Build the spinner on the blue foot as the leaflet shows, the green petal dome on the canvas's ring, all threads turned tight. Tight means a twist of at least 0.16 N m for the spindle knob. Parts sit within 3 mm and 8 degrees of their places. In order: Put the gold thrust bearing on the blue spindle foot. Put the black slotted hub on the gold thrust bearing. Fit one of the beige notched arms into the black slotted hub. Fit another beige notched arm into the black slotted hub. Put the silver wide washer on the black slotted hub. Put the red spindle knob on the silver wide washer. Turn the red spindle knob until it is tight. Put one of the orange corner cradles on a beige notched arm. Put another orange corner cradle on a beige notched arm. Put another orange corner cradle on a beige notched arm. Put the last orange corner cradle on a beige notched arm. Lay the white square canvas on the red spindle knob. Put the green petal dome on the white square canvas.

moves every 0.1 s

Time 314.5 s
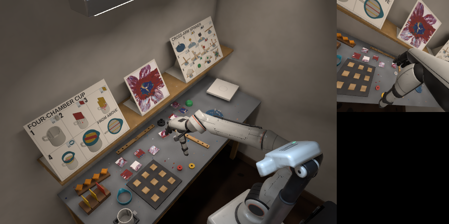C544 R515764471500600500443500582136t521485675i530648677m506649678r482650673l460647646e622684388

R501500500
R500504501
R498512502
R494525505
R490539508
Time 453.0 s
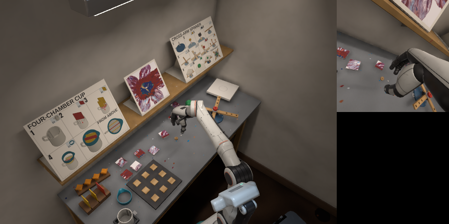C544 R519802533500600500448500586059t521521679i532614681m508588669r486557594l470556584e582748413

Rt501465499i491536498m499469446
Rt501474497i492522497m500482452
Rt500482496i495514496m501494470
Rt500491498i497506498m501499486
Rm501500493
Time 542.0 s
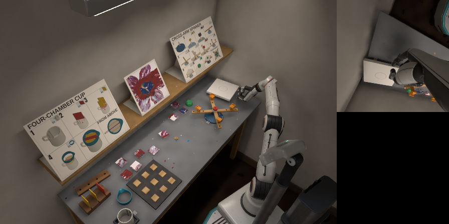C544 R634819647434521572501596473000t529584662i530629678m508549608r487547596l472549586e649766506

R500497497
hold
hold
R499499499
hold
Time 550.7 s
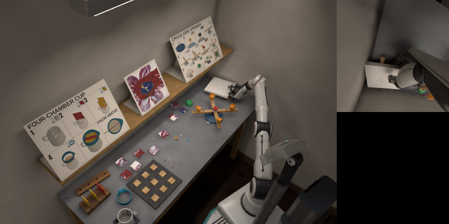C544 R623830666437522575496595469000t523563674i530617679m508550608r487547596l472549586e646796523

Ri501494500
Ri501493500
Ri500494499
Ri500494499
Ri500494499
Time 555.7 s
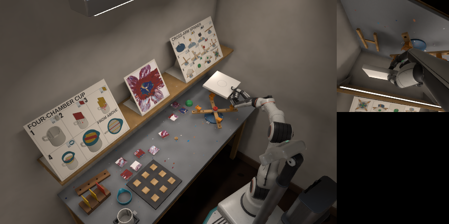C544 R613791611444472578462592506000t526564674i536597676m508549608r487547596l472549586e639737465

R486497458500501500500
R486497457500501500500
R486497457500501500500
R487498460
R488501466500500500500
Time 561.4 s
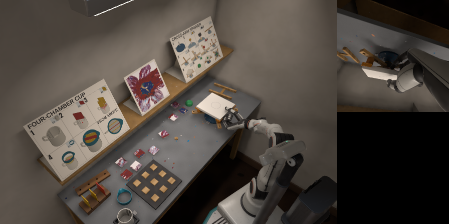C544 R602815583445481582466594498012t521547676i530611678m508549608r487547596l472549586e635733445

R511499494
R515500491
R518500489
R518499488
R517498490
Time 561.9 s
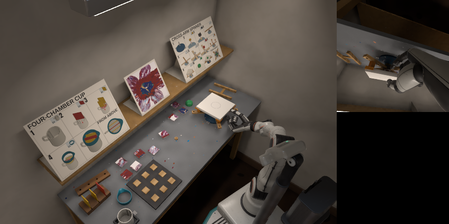C544 R610815578445482582466594498012t521547676i530611678m508549608r487547596l472549586e634733442

R512495493
R506490497
R502478500
R504467503499500500500
R512461510497498501500
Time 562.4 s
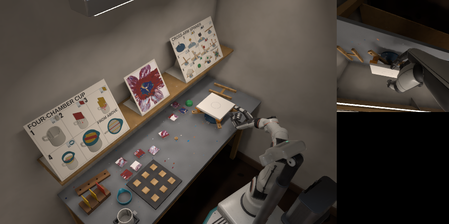C544 R614806576445482582466594498012t521547676i530611678m508549608r487547596l472549586e633733436

R516461518496495501500
R505468518496495501500
R486475513498498502500
R458478511502501501500
R438481511505504499500
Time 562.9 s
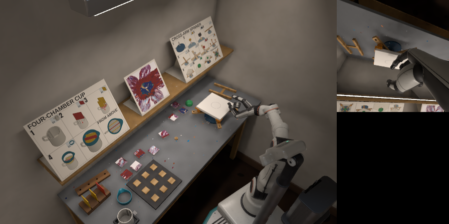C544 R605789585442484580465593493012t521547676i530611678m508549608r487547596l472549586e633733438

R435491514505504499500
R446504516503503499500
R463511514502502499500
R480512508
R492509503
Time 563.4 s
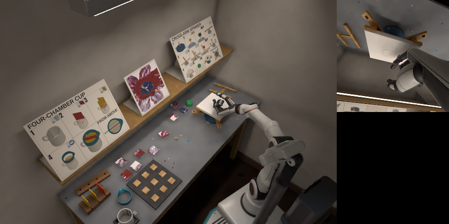C544 R584791592446481582466594499012t521547676i530611678m508549608r487547596l472549586e634733440

hold
hold
hold
hold
B507496500
B520488500
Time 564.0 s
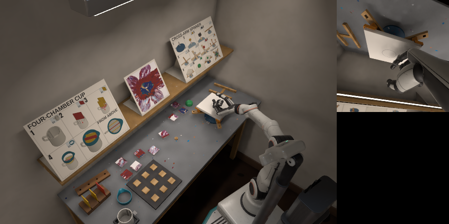C544 R584791592445481582466594499012t521547676i530611678m508549608r487547596l472549586e634733442

B531480500
B536477500
B532480500
B521488500
hold
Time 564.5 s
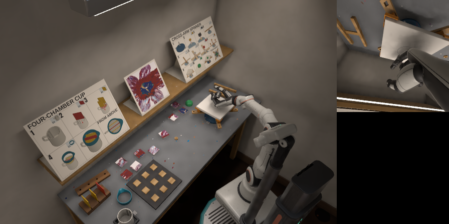C544 R583792612445482582466594498012t521547676i530611678m508549608r487547596l472549586e633733461

R500497496500500500500
hold
R500500500
hold
hold
hold
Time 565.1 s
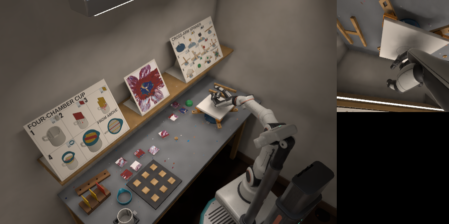C544 R583792611445482582466594498012t521547676i530611678m508549608r487547596l472549586e633733461

Rt500479500i493496500m501511496r499507499l499504500
Rt501478501i493501501
Rt500474500i493508500m501509499l500504501
Rt500479500i497514500r500502500l500502500
Rt499480500i498516500r500502500l500502500
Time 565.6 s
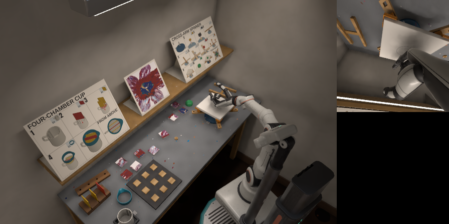C544 R583792611445482582466594498056t521513677i522621678m509561605r486554595l470554586e633733461

Rt500481500i500516500m500501501r500502500
Ri500516500r500502500l500501499
Rt500485500i500512500r500502499
Rt500487499i500509499
Rt500489498i500508498
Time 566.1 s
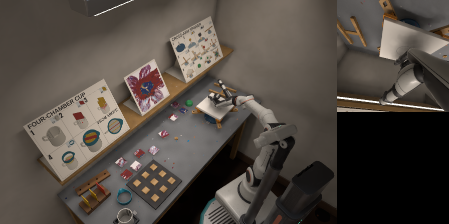C544 R583792611445482582466594498091t521489677i521643678m509562606r486557594l470555585e633733461

hold
hold
R505499498t500501500i500498500
R512499496t500506501i500492501
R523498492500499499500t500512501i500488501
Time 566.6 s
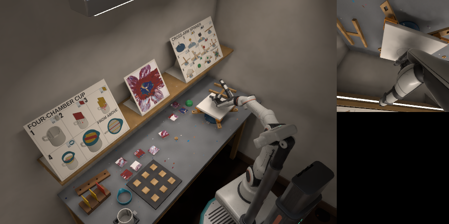C544 R586792610445482582466594498089t521489676i521637680m509562606r486557594l470555585e633733460

R534497489500499498500t500515501i500493499
R544496487501499498500t500513500i500495498
R549496486501499498500t500512500i500494499
R552496485500499498500t500512500i500489500
R553496484500499498500t500512500i500488500
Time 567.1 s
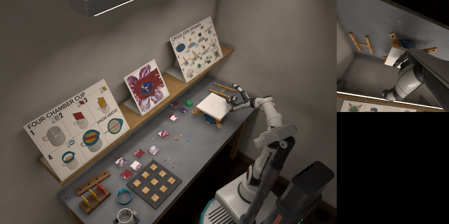C544 R609790603443484580470595498063t521509677i521625678m509562606r486557594l470555585e632733454

R552495485501499498500t500503500i500496500
R553496485501499498500t500505500i500494500m500500498r500500499l500500499
R554496485501499498500t500500499i500498500m500500499r499500500l500501500
R553496485501499498500t500503500i500495500l500501500
R548496486502498497500t500507500i500492500r500501499l500500499
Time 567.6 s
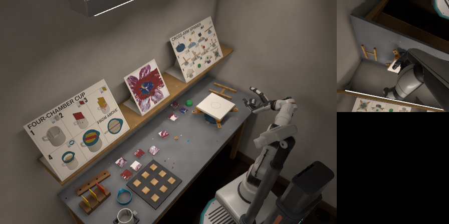C544 R640788594440486578474597497051t521517676i521615678m509562605r485557594l470556584e632733457

R542497487504496495500t501517499i501483499m500500496r500500496l501500496
R526498491508492492500t500501500i500501500m500500501r500500501l501499500
R507500495511488490500t500494500r500500502
R488502500514484488500
R474502504515483487500
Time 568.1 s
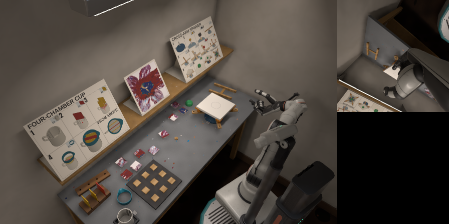C544 R645788590422485560491599512048t522518676i521614678m509562606r486557594l470555584e636733463

R465502506515483487500
R461501507515483487500
R461501507515483486500
R460501507515483486500
R460501507515483487500
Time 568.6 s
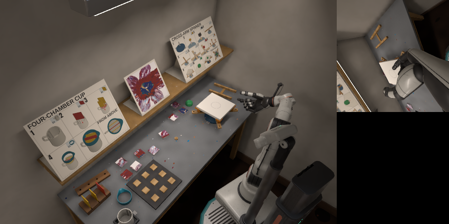C544 R623789592404494528506591540049t522518676i521614678m509562606r486557594l470555584e637734467

R459501508515483487500
R459500508515484487500
R459500507515484487500
R458499507515483486500
R459500509515484487500
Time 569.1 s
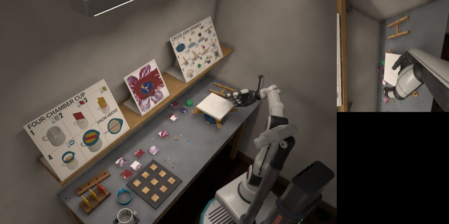C544 R600791594401516496509573567049t522518676i521614678m509562606r486557594l470555584e637734473

R460502512516485487500
R462504516517486488500
R464507520519486489500
R465509523520487489500
R466509524520488489500
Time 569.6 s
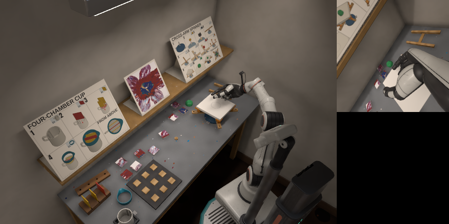C544 R580796604412542478499545590049t522518676i521614678m509562606r486557594l470555584e635737483

R465509525520488489500
R465510524520488490500
R465510524520488490500
R465509523520488490500
R464509523521488490500
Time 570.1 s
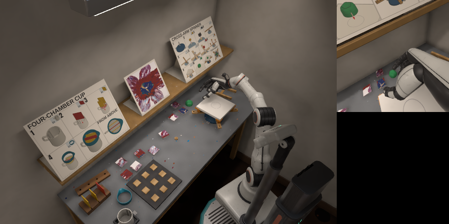C544 R562804617429567477479511597049t522518676i521614678m509562606r486557594l470555584e630742497

R465509523521488490500
R465511523520488490500
R467515522518487491500
R469520521516485491500
R475529520510484492500
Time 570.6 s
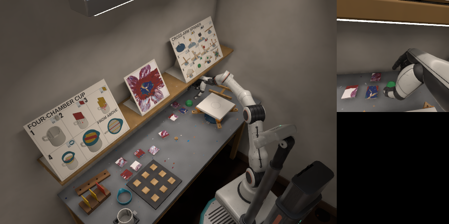C544 R545814629450585484451487586049t522518676i521614678m509562606r486557594l470555584e622751511

R483535517503485493500
R493537513496487495500
R499534509493489497500
R502526505493493498500
R501515502495496499500
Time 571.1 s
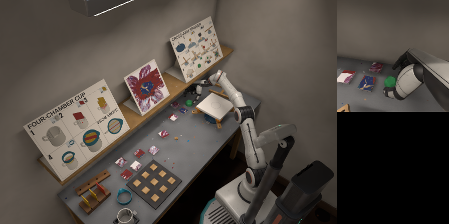C544 R542832633462587468433499575049t522518676i521614678m509562606r486557594l470555584e616773531

R501504500
R501501500
hold
hold
R500504499
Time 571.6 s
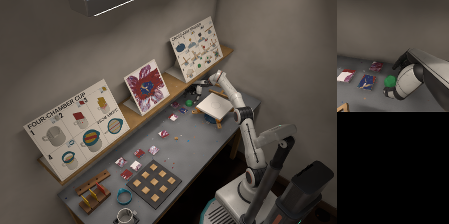C544 R542833634463586467433500574049t522518676i521614678m509562606r486557594l470555584e616776533

R500510499
R501515499
R501516499
R501515499
R500512499
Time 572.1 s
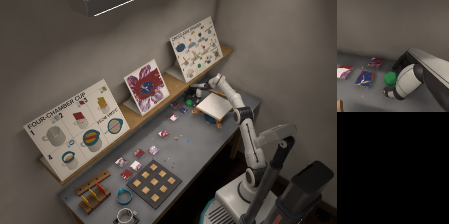C544 R543841634463586467433500574049t522518676i521614678m509562606r486557594l470555584e616776533

R501506499
hold
Rt499500500
hold
Rt498505501i500497500
Rt499506500i500495500
R500502499
Ri500495500
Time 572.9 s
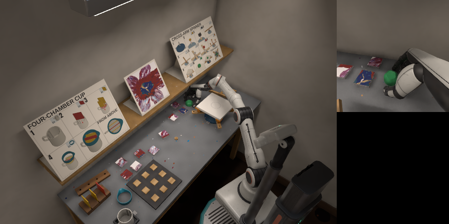C544 R543841634463586466433500574043t523521677i522611678m509562606r486557594l470555584e616777533

Rt499504500i500495500
Ri500495500
Rt498505500i499495500
Rt498505500i499495500
Rt499505500i500494500
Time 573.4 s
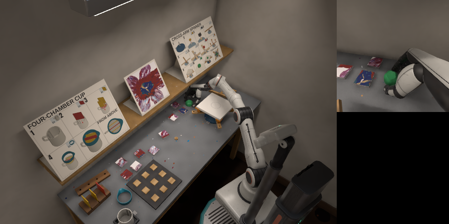C544 R543841634462586467433500574037t523525677i521605678m509562606r486557594l470555584e616777533

R500502499t499505500i500494500
Rt498506500i500493500
Ri500493500
Rt499503499i500496499
Rt500508499i501492498m500500497r500500498l500501498
Rt499513498i501488497m500499495r500500496l501500496
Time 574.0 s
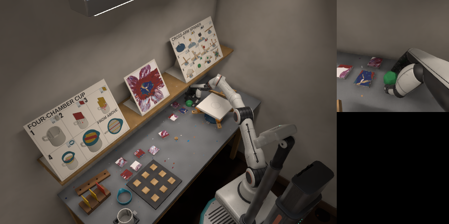C544 R543841634462586467433500574032t523527677i521600679m509562605r486557594l470555584e616777533

Rt499514497i501487497r500500496l501501496
Rm500500495r500500496l501501496
Rt499514498m500500495r500500496l501501496
Rm500500496r500501496
Rm500500496r500501496l500501497
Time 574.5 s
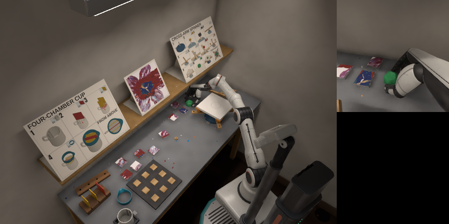C544 R543841634462586467433500574031t523528677i521599678m509561596r486557586l470557577e616777533

Rm500500496r500501496l500501497
R500501499m500500496r499501496l500501497
R500497499m500501496r499501497l500501497
R501491499
R502485498m500502498r500502498l500501499
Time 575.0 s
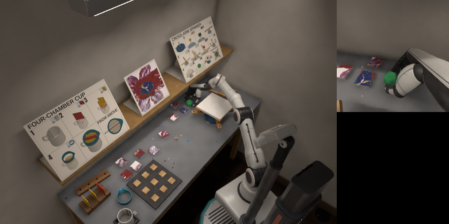C544 R543840634463586466433500574031t522528677i521599678m509562590r486558581l469559573e616776533

R503481496
R507477493499501500500
R511471489498502501500t502514498r499502499
R516462485497504501500
R520455481497504501500
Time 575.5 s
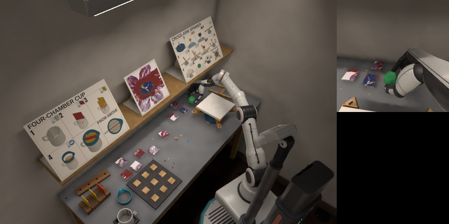C544 R547826629460585466436501577032t522528677i521599678m509564589r485561580l469559572e619767527

R526453476498502501500
R533454471499498501500
R542461462502491501500
R551471456504484501500
R555484457504477499500
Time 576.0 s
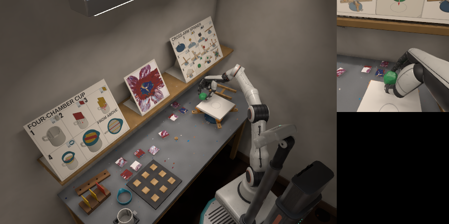C544 R568805612461585465430496571032t522528677i521599678m509564589r485561580l469559572e629750511

R552497464501473497500
R540506475498479496500
R528510486496490496500
R515509493496501498500
R506508496498508500500
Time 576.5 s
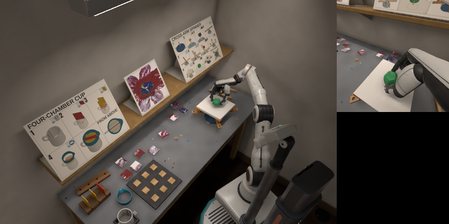C544 R587807600473587458415499552032t522528677i521599678m509564589r485561580l469559572e634749510

R501503498499506500500
hold
hold
hold
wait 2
R500499498
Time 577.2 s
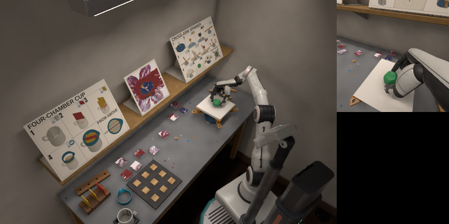C544 R587808600471586459418500557032t522528677i521599678m509564589r485561580l469559572e634748508

hold
R501499498
hold
hold
hold
R499502500499500500500
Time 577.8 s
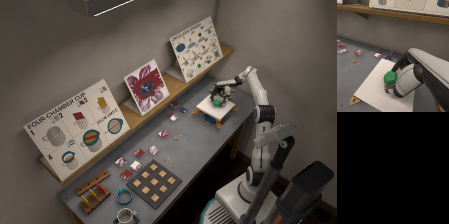C544 R587808600471586459418500557032t522528677i521599678m509564589r485561580l469559572e634748508

R498504501498500501500
R498505501498500501500
R499505500
R499504499499500500500
R500503499
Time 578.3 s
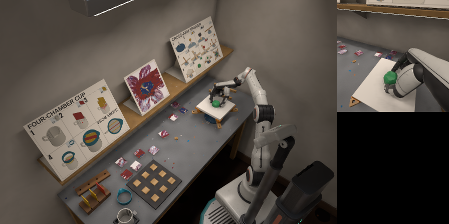C544 R586811600471585456418501557032t522528677i521599678m509564589r485561580l469559572e634750510

R501502499
hold
hold
R500500499t500511498i501490498
Rt500504500i500497500
Rt500499500i500501500
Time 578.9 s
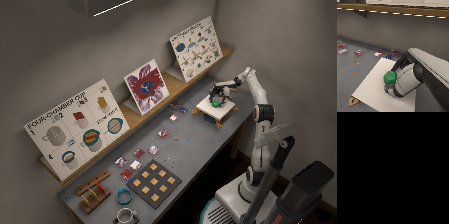C544 R587811600470585456418501557033t522527677i521600678m509564589r485561580l469559572e634750510

Rt500499500i500501500
Rt500498500i500502500
Rt500498500i500503500
Rt500495500i500509500m500499502r500499502l500499502
Rt499489500i500516500m500499508r500500505l500499504
Rt499488499i500517500m500499508r500498505l500498504
Rt499491499i500513499m500500509r501495506l502496505
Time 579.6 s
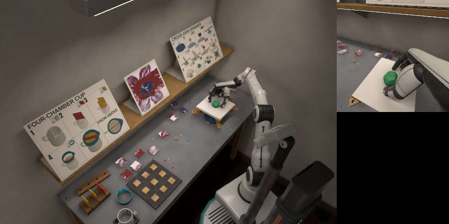C544 R587811600470585456418501557051t522516677i521615678m509562596r485560584l468558576e634750510

Rt499495499m500500508r500497506l502498505
Rt500503500i500501500m500500507r500499508l501499507
Rt500508501i500496501
Rt500513500i500490501m500500498r500501500l500501500
Rt501515499i501485500m500499495r500500496l501501496
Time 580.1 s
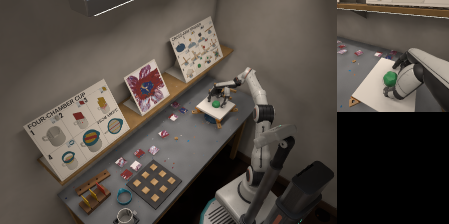C544 R587811600470585456418501557051t522518677i522619678m509562605r486557593l470555584e634750510

Rt500512499i500487499r500500496
Rt499493501i499503500m499500503r500500503l500500502
Rt499489501i499510500r500500503l500500503
R500498499t499489501i499511501r500500503
Rt499494500i499507500r500500502l500499502
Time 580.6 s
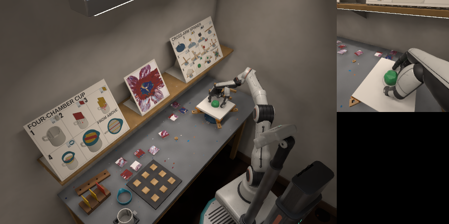C544 R587811600470585456418501557046t522520677i521614678m508562605r486557592l470556583e634750510

R500498498t500498500
R500494498t500501500i500501500
R501489498i500498500l501500500
R505484496501501500500i501497500
R511481492502500500500i500497500
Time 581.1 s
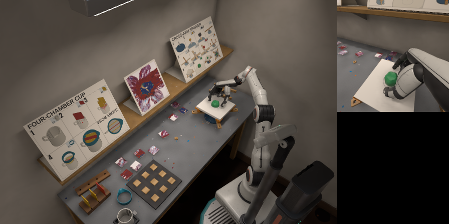C544 R587808600470585456418501557050t521518677i521617678m508562605r486557594l470555585e634749509

R517483488502496503500i500498500
R521487486501492506500i500499500
R522485485499491507500
R521479483498493505500
R525470475497501498500
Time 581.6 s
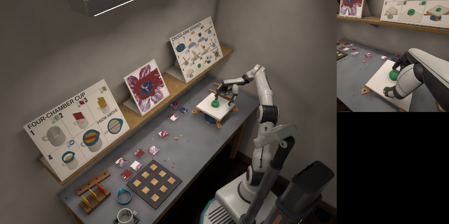C544 R598798592468583455413492548049t521518677i521615678m508562605r486557594l470555585e638747506

R528463467496509493500
R526459470498508493500
R520465481500503496500
R511479492
R503493497
